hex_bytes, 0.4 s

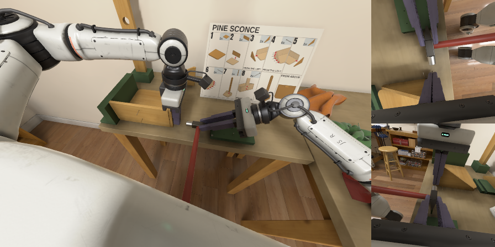R 68 369 283, -85 50 15, 17 0 98, 21. L -33 374 306, -3 100 1, -19 1 -98, 1. Base. Head 20 52. Camera 413, 0 79 62, 100 0 0

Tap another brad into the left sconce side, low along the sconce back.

7E081C8E181284F7F0FEF7AD81D808800800800FFF800800800800800
